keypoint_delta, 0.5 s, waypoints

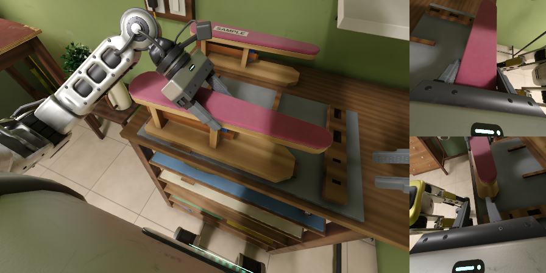R 281 265 125, -75 57 33, 40 0 92, 36. L 37 290 274, 70 64 -30, -40 0 -92, 75. Base. Head 21 55. Camera 1230, 0 82 58, 100 0 0

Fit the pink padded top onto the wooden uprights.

R500500500 L500515501503500509495501490 B500500500 E499499
